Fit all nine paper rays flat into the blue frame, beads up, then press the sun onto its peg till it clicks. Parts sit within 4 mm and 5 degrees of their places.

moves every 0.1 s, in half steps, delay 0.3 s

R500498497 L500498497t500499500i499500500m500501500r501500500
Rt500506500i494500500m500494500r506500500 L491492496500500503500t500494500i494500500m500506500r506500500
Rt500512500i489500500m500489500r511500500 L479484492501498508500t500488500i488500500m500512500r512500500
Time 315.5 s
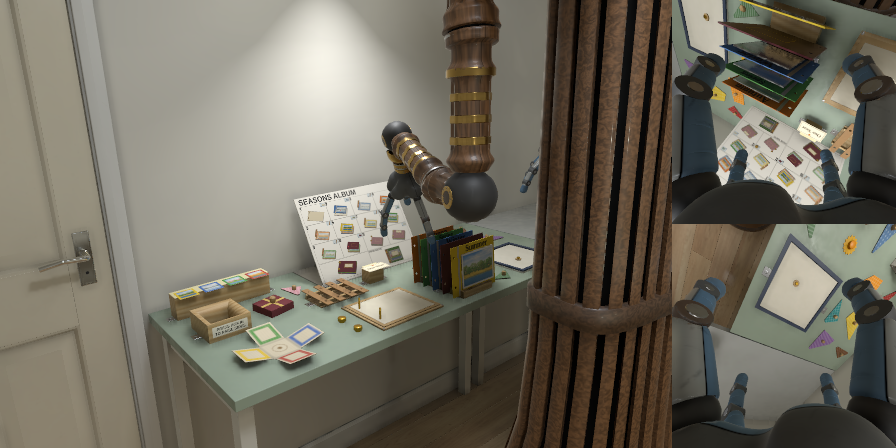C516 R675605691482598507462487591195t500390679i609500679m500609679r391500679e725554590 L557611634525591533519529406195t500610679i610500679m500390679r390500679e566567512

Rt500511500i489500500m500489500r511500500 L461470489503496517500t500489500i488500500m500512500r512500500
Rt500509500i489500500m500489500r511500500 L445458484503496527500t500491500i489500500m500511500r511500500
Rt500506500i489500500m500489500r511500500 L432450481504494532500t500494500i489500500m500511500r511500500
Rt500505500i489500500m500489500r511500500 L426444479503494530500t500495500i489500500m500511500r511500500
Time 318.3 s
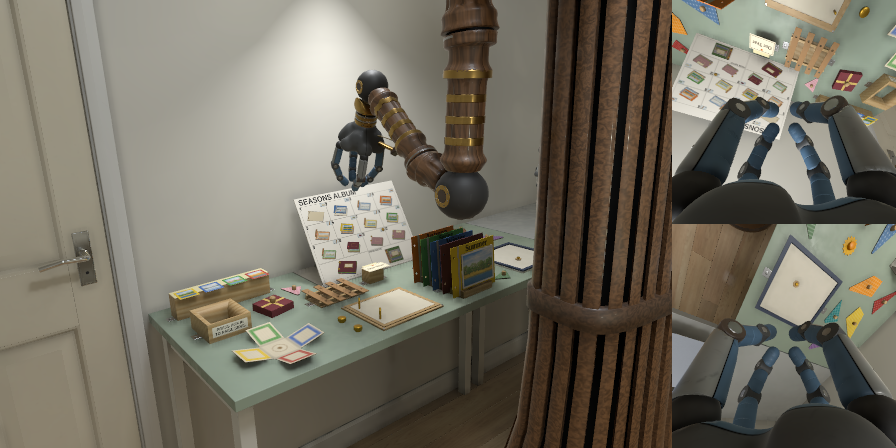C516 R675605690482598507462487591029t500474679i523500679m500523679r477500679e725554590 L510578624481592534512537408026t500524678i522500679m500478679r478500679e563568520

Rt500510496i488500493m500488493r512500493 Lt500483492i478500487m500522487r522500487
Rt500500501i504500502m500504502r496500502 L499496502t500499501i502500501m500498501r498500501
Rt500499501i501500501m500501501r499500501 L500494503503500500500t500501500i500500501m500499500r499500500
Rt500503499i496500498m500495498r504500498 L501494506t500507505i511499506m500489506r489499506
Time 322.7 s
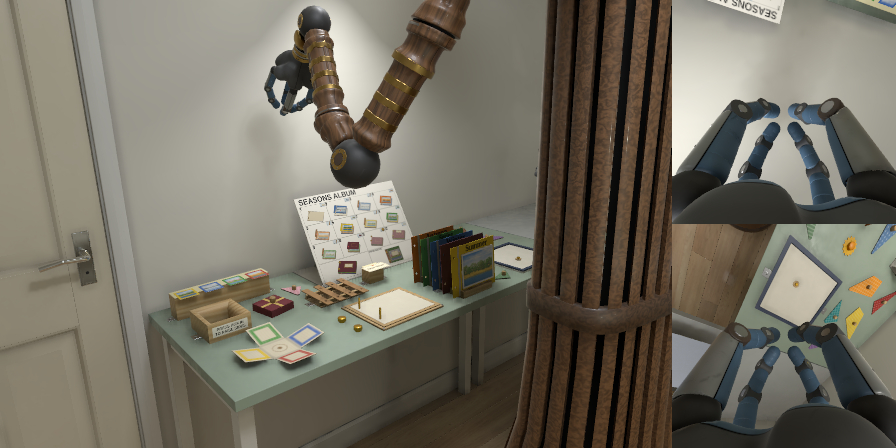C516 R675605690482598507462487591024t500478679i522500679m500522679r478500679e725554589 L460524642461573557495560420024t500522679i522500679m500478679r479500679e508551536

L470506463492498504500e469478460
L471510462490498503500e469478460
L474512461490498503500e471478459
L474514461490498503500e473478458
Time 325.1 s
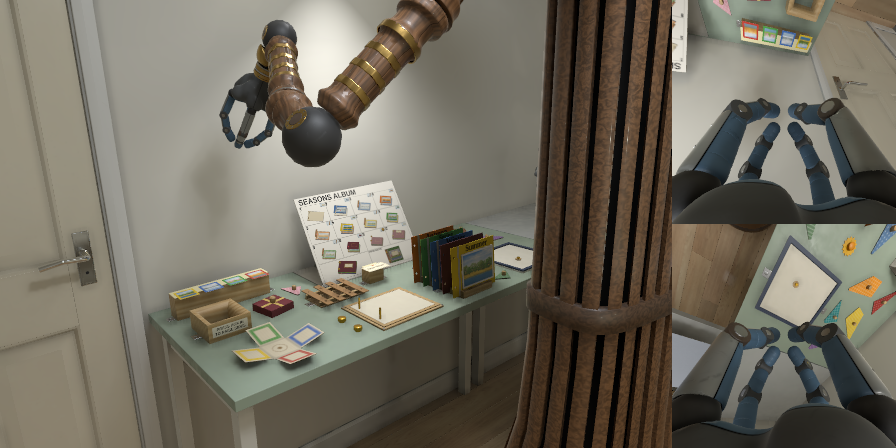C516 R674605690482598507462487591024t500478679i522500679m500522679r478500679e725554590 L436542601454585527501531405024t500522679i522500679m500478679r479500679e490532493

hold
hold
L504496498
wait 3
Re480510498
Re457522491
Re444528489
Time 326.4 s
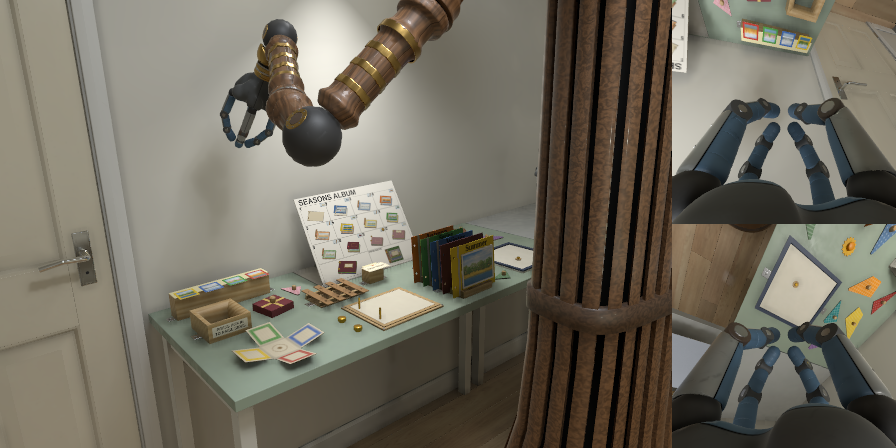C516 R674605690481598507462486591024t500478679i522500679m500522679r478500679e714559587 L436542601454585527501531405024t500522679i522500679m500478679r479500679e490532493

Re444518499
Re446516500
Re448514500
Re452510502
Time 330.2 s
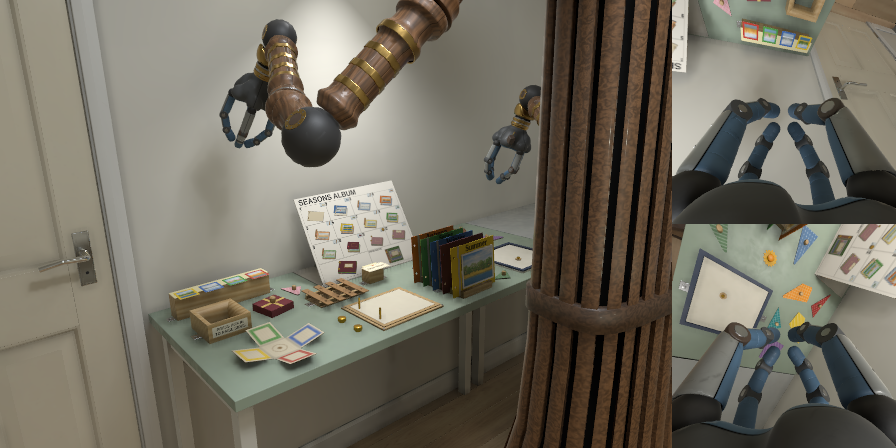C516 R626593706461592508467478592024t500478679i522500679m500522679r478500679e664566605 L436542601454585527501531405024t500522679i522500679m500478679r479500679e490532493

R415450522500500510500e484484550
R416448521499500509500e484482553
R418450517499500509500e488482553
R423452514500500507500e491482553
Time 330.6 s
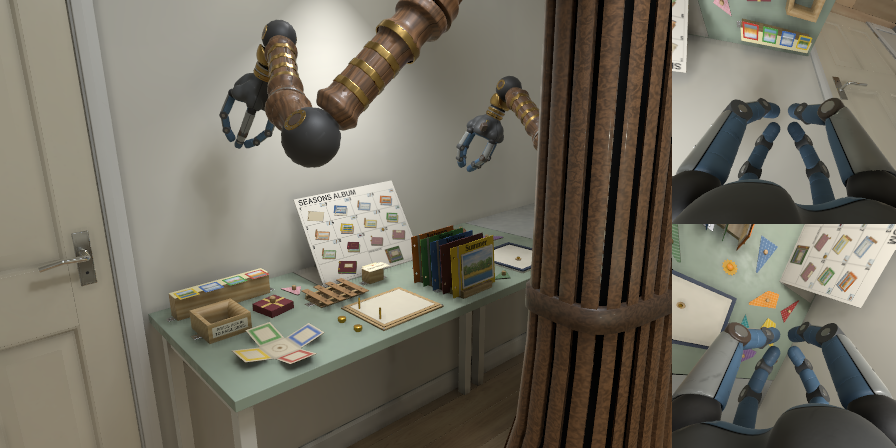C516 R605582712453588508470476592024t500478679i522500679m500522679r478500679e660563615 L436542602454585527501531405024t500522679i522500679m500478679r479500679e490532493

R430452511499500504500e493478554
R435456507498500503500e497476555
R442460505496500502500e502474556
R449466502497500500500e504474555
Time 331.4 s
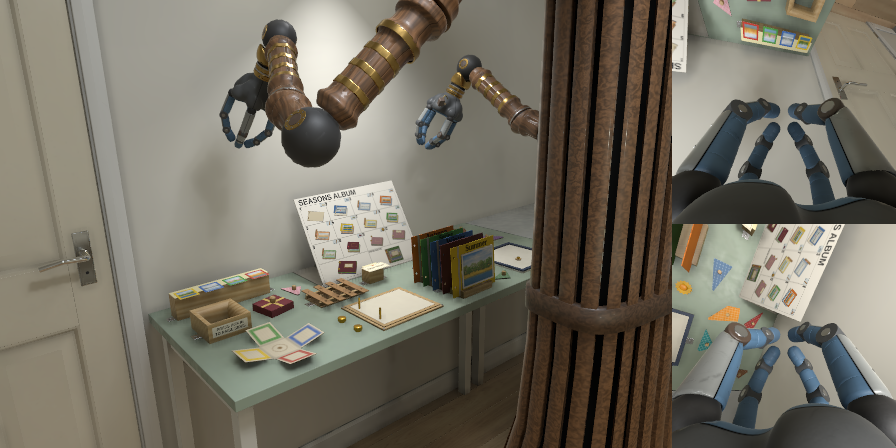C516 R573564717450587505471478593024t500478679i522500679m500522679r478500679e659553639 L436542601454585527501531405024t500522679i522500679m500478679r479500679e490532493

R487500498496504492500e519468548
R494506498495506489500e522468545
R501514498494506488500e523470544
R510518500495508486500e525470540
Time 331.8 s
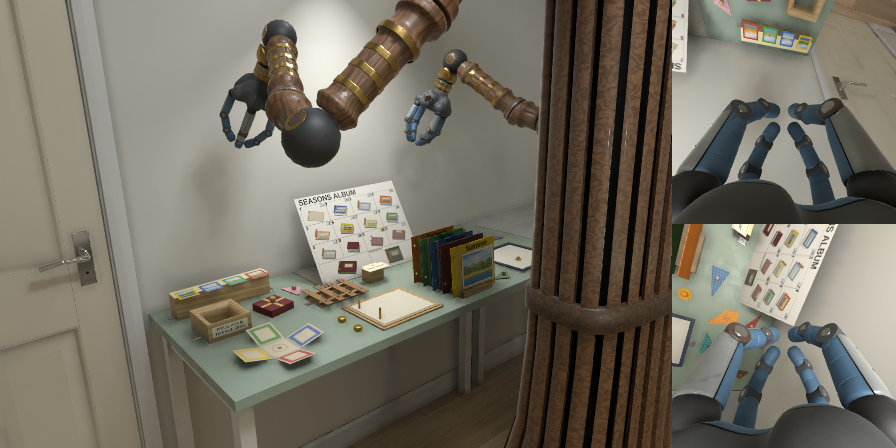C516 R566562717456590504473483595024t500478679i522500679m500522679r478500679e663547649 L436542601454585527501531405024t500522679i522500679m500478679r479500679e490532493

R517524500495508486500e527470537
R522526501495508486500e527468534
R528530503496510485500e528470533
R535532503496510485500e528472530
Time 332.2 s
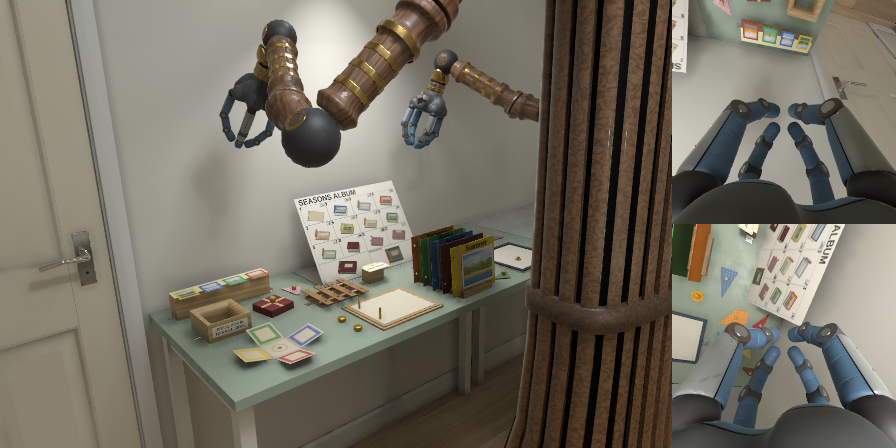C516 R567566717466594503477489597024t500478679i522500679m500522679r478500679e669540658 L436542601454585527501531405024t500522679i522500679m500478679r479500679e490532493

R538532503496510485500e527472527
R539532504496510485500e526472526
R542532503497510488500e525474523
R544532504497510488500e523476519
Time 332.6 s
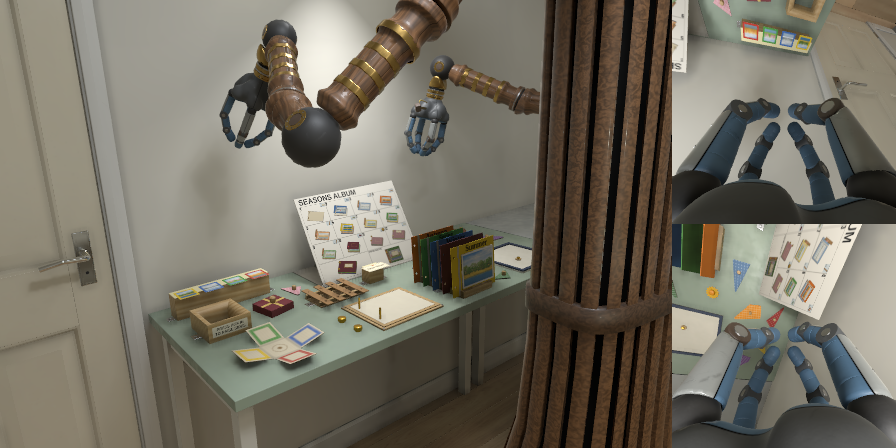C516 R574574718479598502484494599024t500478679i522500679m500522679r478500679e675534664 L436542601454585527501531405024t500522679i522500679m500478679r479500679e490532493

R544530504497510488500e519476519
R542526503497510488500e517480517
R540524502498508489500e514482515
R538522503500508490500e513482512
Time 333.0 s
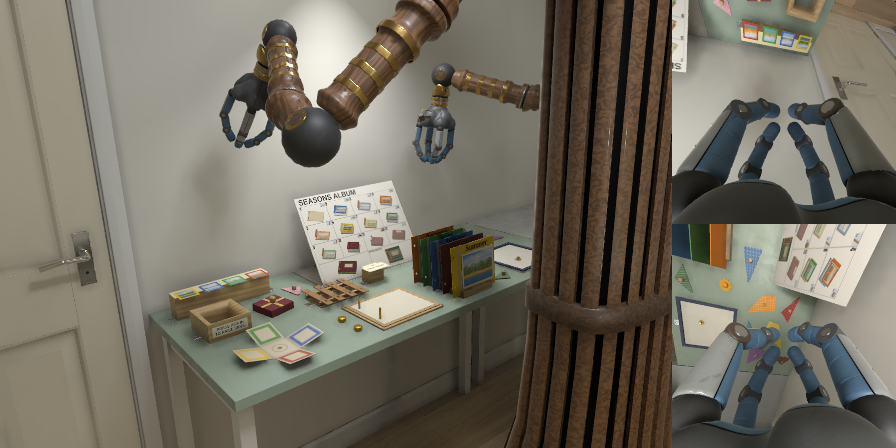C516 R582581719488599501491498600024t500478679i522500679m500522679r478500679e682530668 L436542601454585527501531405024t500522679i522500679m500478679r479500679e490532493

R533516502499506492500e510484510
R529514501497506493500e507488510
R523512502499504494500e504490508
R517508500500502497500e501492506
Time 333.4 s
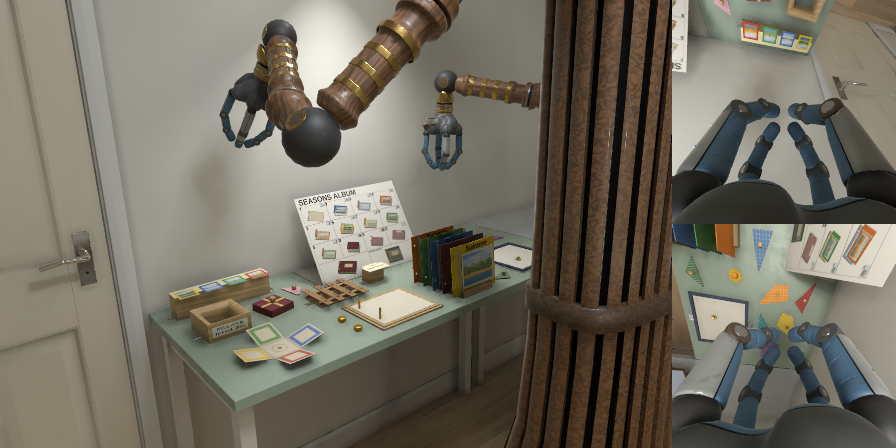C516 R591587720496600501498499600024t500478679i522500679m500522679r478500679e686527670 L436542602454585527501531405024t500522679i522500679m500478679r479500679e490532493

R510504497500502497500e499494504
R506500499
hold
hold
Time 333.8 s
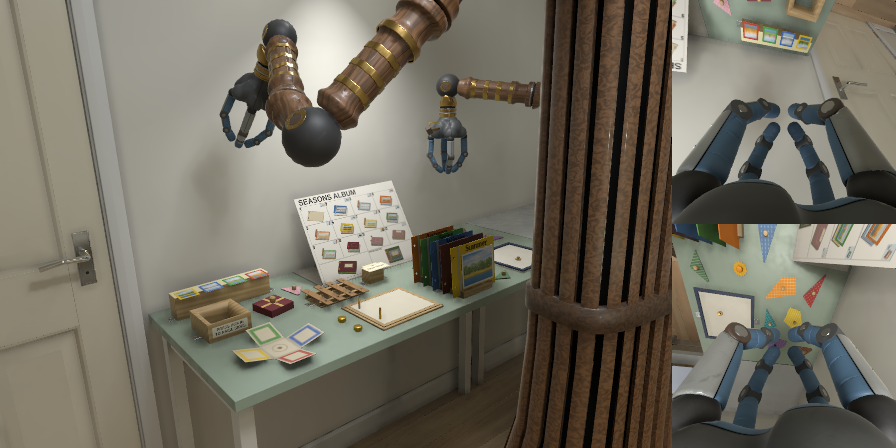C516 R595589720500600500501500600024t500478679i522500679m500522679r478500679e688525671 L436542602454585527501531405024t500522679i522500679m500478679r479500679e490532493

hold
hold
R504498498
R506498499
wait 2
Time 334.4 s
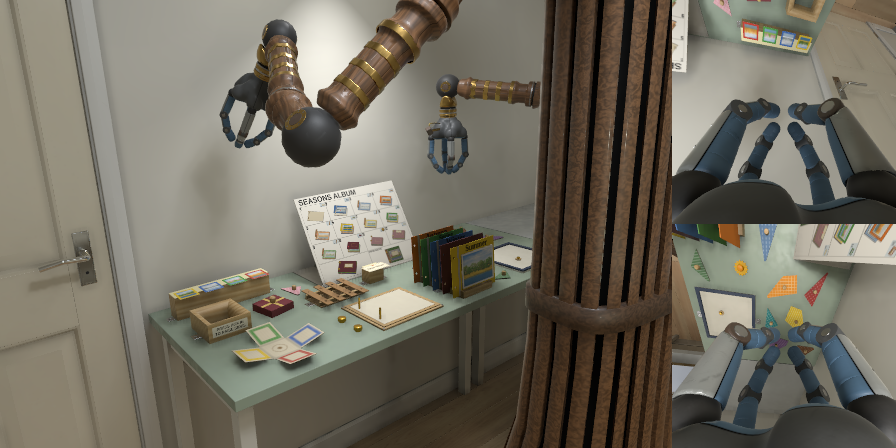C516 R595589720500600500501500600024t500478679i522500679m500522679r478500679e688525671 L436542601454585527501531405024t500522679i522500679m500478679r479500679e490532493

hold
R503504500 L504502498
R503512500e496512502 L504512498e496510505
R502522497e496524502 L503522500e494522505
R502532497e496534502 L503532500e494532505
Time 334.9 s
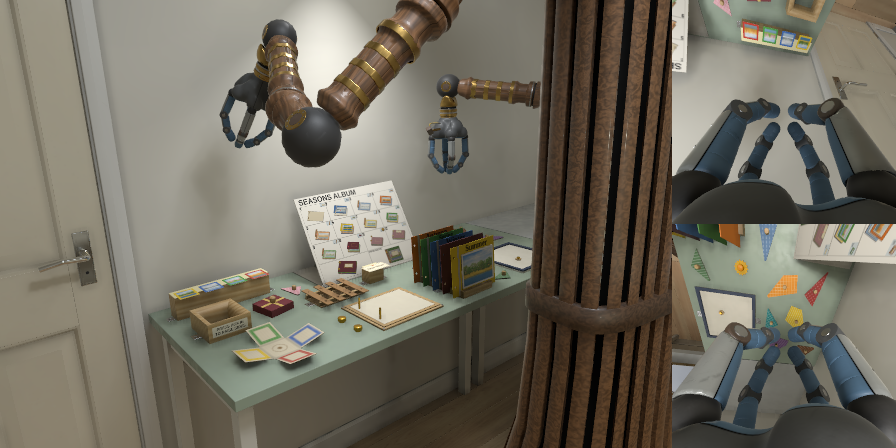C516 R596590720500600500501500600024t500478679i522500679m500522679r478500679e688525671 L436542601454585527501531405024t500522679i522500679m500478679r479500679e490532493

R503542500e496540502 L503540500e498540503
R503550500e496544499 L504548498e502546504
R503550500e496544499 L504548498e502546504
R503544500e494542501 L504542498e499542504
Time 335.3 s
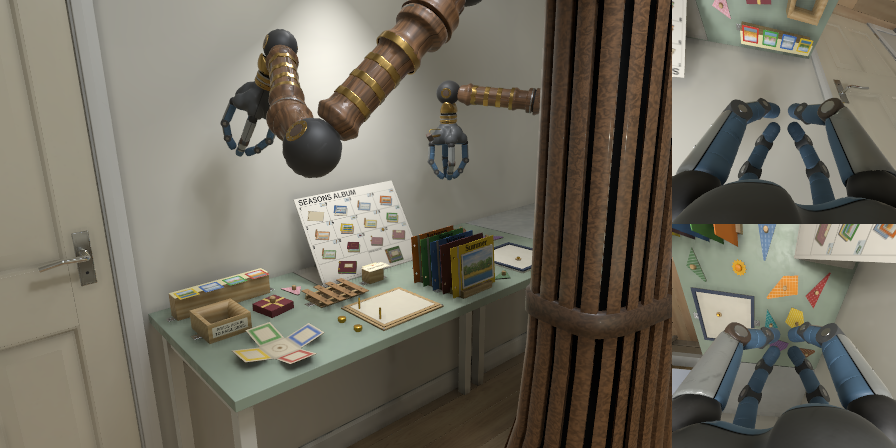C516 R596597720500600500501500600024t500478679i522500679m500522679r478500679e688533671 L436550602454585527501531405024t500522679i522500679m500478679r479500679e490539493

R504538498e496540502 L501538498e496540505
R504538498e496538502 L501538498e496538505
R503540500e496538502 L504538498e496538505
R501536498e496538502 L504536498e495538506
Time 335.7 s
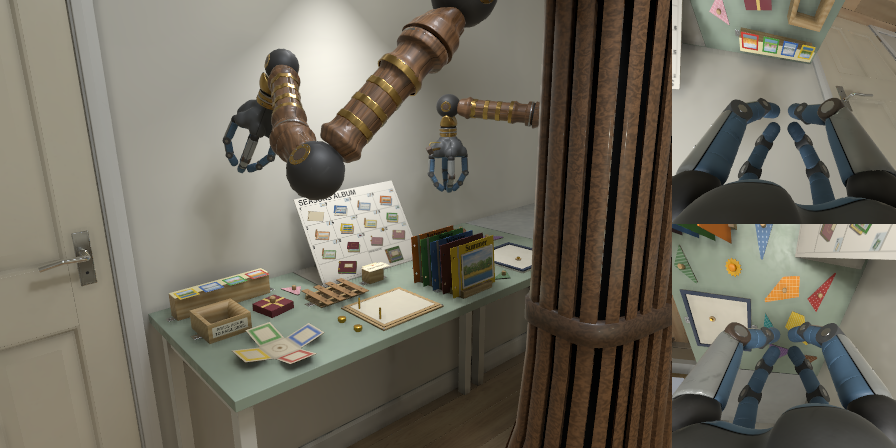C516 R596608720500600500501500600024t500478679i522500679m500522679r478500679e687543670 L436560601454585527501531405024t500522679i522500679m500478679r479500679e491549492

R501536498e496538502 L503536500e495538506
R503538500e496538502 L503538500e496538505
R503540500e496538502 L503538500e496538505
R503540500e496538502 L504538498e496538505
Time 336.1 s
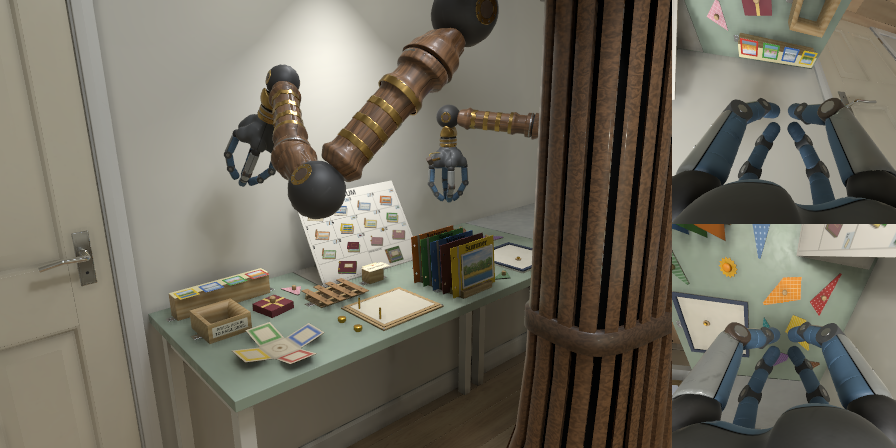C516 R596617720500600500501500600024t500478679i522500679m500522679r478500679e687552670 L436569601454585527501531405024t500522679i522500679m500478679r479500679e491558493

R504538498e496538502 L504536498e496538505
R502536497e496538502 L503534500e495538506
R501538498e496538502 L503538500e496538505
R503536500e496538502 L501538498e496538505
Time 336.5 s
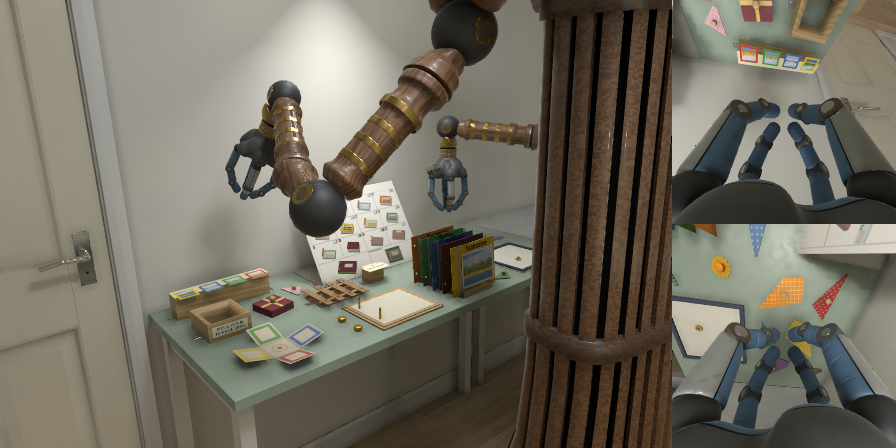C516 R596626720500600500501500600024t500478679i522500679m500522679r478500679e687561670 L437579601454585527501531405024t500522679i522500679m500478679r479500679e491567492

R503538500e496538502 L501538498e496538505
R501536498e496538502 L504534498e495538504
R501528498e496536505 L504526498e491534506
R503518500e499524504 L503516500e490522507
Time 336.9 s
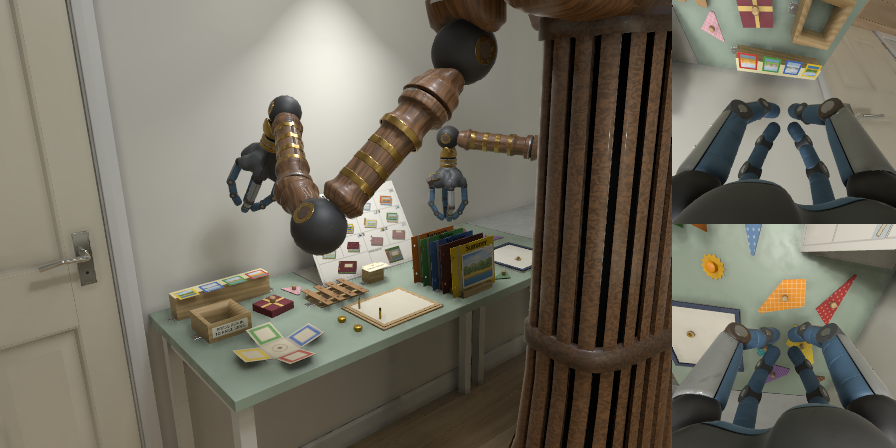C516 R596635720500600500501500600024t500478679i522500679m500522679r478500679e687569670 L436587601454585527501531405024t500522679i522500679m500478679r479500679e491576493

L503506500e494508505
Le496500505
hold
hold
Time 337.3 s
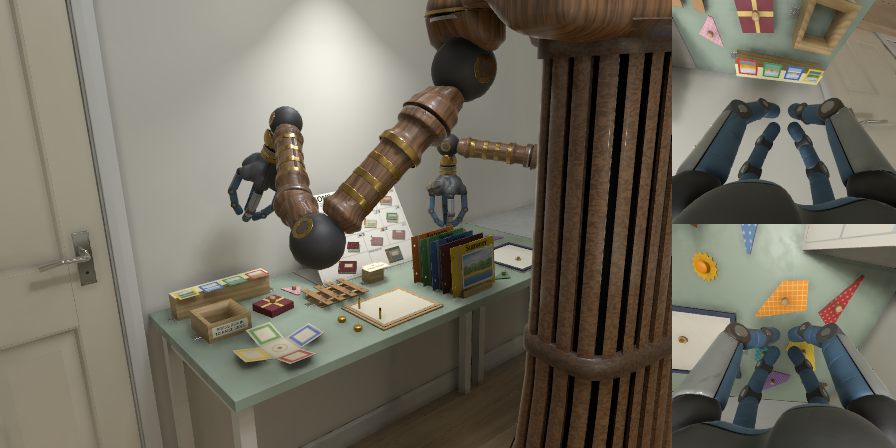C516 R596639720500600500501500600024t500478679i522500679m500522679r478500679e688575671 L436592602454585527501531405024t500522679i522500679m500478679r479500679e489581493

hold
R497510493500504500500
R491524489500510500500
R484540481500518503500
R478550476502524501500
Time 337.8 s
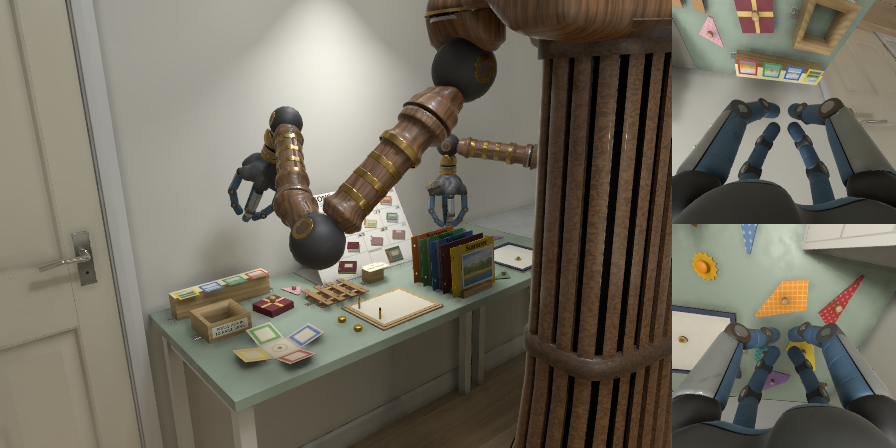C516 R596640720500600500501500600024t500478679i522500679m500522679r478500679e687576671 L436592601454585527501531405024t500522679i522500679m500478679r479500679e490581493

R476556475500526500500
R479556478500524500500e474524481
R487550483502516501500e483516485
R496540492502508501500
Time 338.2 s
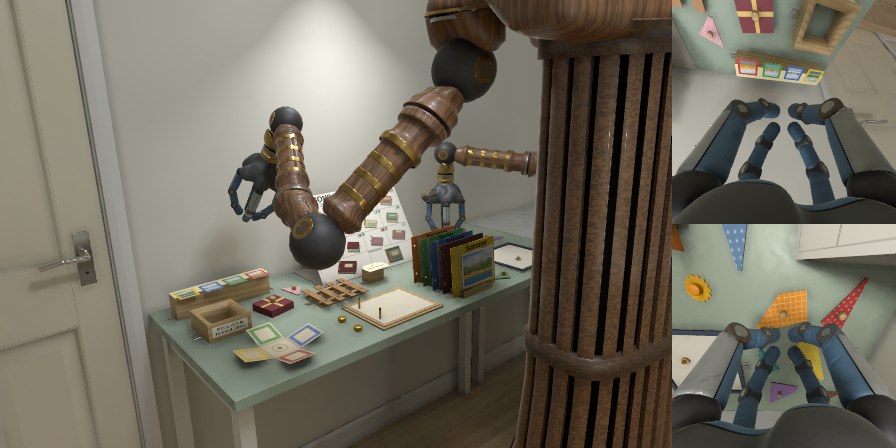C516 R591649716500600500516500599024t500478679i522500679m500522679r478500679e682582666 L437592601454585527501531405024t500522679i522500679m500478679r479500679e490581493

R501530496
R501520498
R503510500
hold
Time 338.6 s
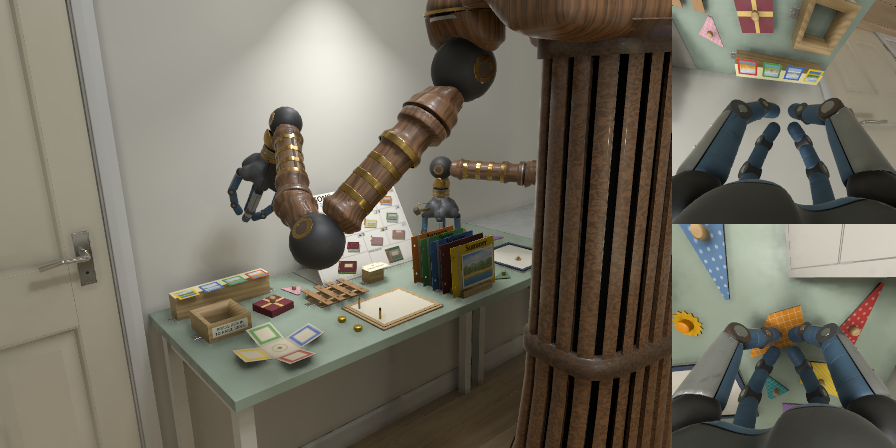C516 R588660713500600500527500596024t500479679i522500679m500522679r478500679e680585663 L436592601454585527501531405024t500522679i522500679m500478679r479500679e490581493

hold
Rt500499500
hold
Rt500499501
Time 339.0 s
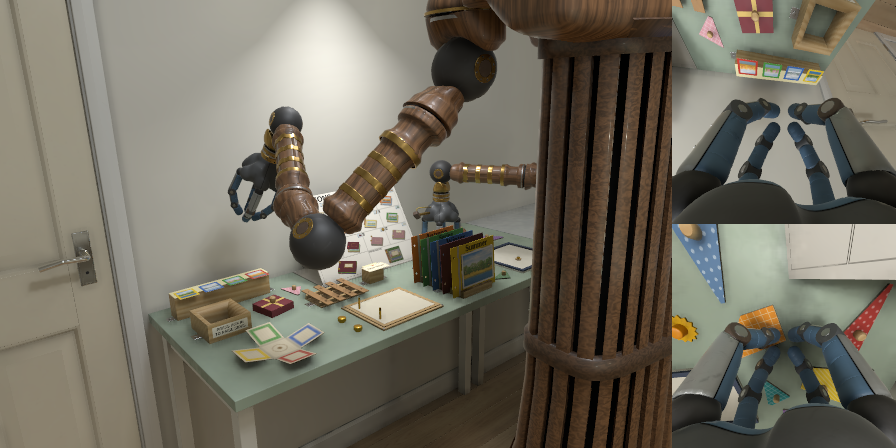C516 R588661713500600500527500596023t500479678i522500679m500522679r479500679e680586663 L436592601454585527501531405024t500522679i522500679m500478679r479500679e490581493

Rt500499501
Rr499501501
Rt500498501
R501492498
R502480497
R505464496
R506450495500498500500t500501500
R511434488500496500500e515482516
R516418485500494500500e521478518
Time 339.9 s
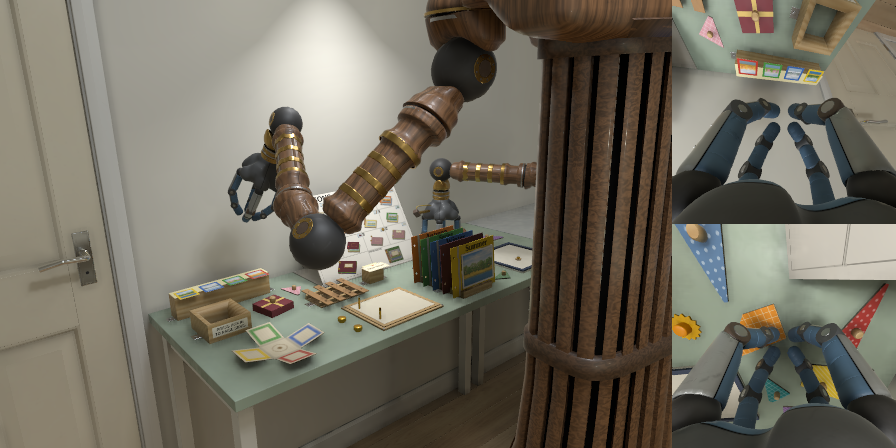C516 R588657713500600500527500596025t500477679i522500679m500522679r478500679e681585663 L436592602454585527501531405024t500522679i522500679m500478679r479500679e490581493

R519410481500492500500e520480517
R519408477497492500500e517478517
R519410477497492500500e522460531
R518414479498492499500e531432550
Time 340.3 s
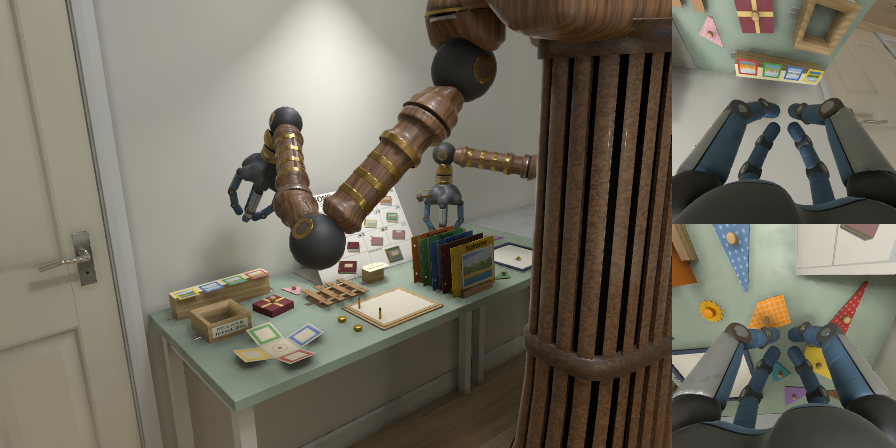C516 R591640709499600501522499597024t500478679i522500679m500522679r478500679e686582665 L436592601454585527501531405024t500522679i522500679m500478679r479500679e490581493

R517424483498492499500e532418555
R515438483498494499500e528420550
R511454488497496500500e519438536
R509470491e508460523
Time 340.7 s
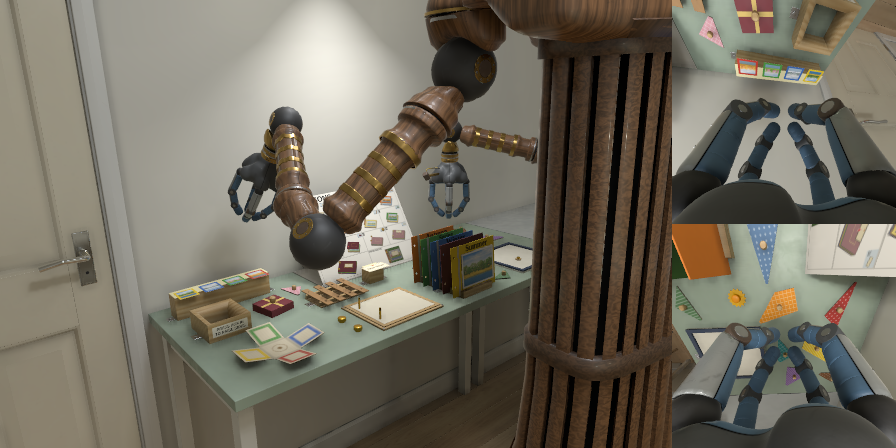C516 R595620704499600501516499599024t500478679i522500679m500522679r478501679e693569674 L436592601454585527501531405024t500522679i522500679m500478679r479500679e490581493

R505484496
hold
hold
hold
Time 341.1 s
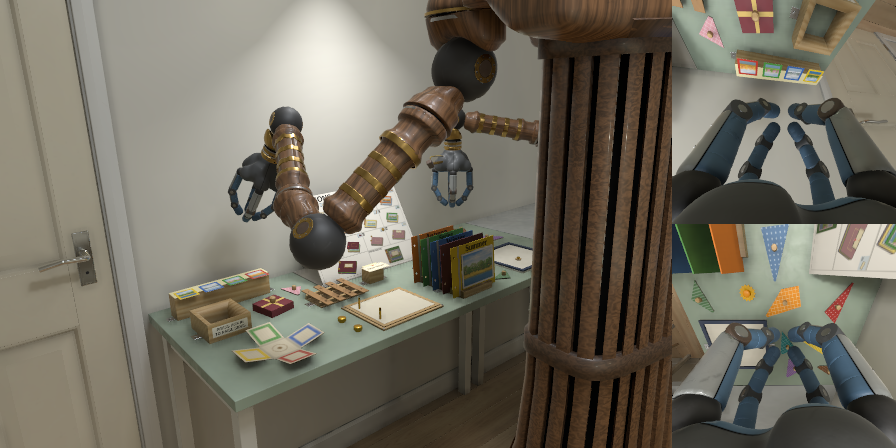C516 R596615703499600500514500599024t500478679i522500679m500522679r478501679e697560679 L437592601454585527501531405024t500522679i522500679m500478679r479500679e490582493

hold
R501516498
R500536497
R497560498
R495580496e491526486
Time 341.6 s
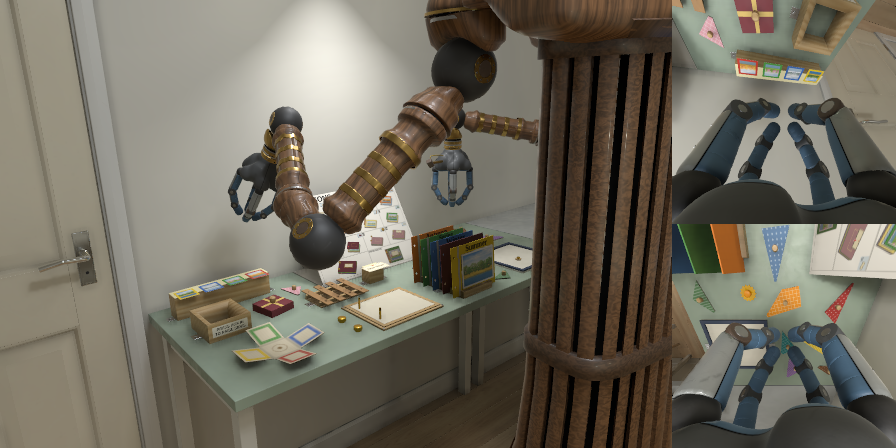C516 R596615703499600500514500599024t500478679i522500679m500522679r478501679e697561679 L436592601454585527501531405024t500522679i522500679m500478679r479500679e490581493

R495592496e489528485
R495598496e485534479
R494598495e482538477
R495594496503498500500e481534479
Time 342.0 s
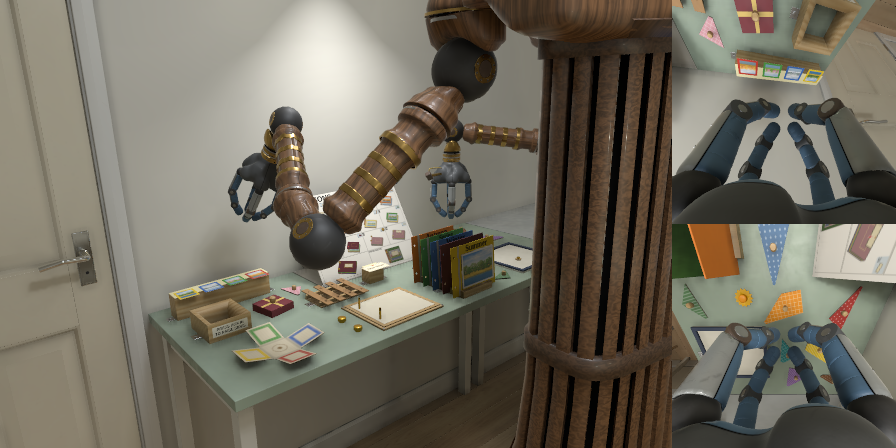C516 R594630703500600499515501599024t500478679i522500679m500522679r478501679e695567675 L436592601454585527501531405024t500522679i522500679m500478679r479500679e490581493

R498582496e483528483
R498568496502500501500e486524485
R501546498e491516489
R503528500e493510493
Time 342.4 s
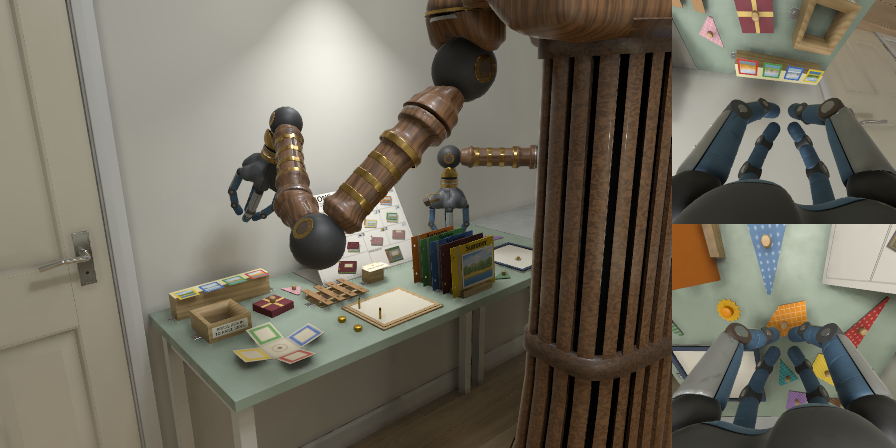C516 R593652702501600500514500599024t500478679i522500679m500522679r478501679e692574671 L436592601454585527501531405024t500522679i522500679m500478679r479500679e490581493

R503512500
Rr500499500
Rt500499500r500499500
hold
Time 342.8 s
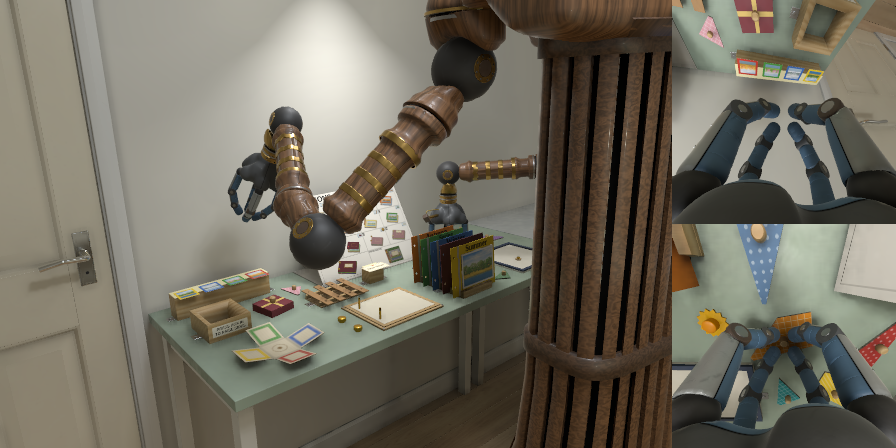C516 R592661702500600500514500599023t500479679i522500679m500522679r478501679e690577669 L436592601454585527501531405024t500522679i522500679m500478679r479500679e490581493

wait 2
R503502500500502500500t500504500i496500500m500495500r505500500
hold
Rt500504500i495500500
Rt500504500i495500500m500495500r505500500
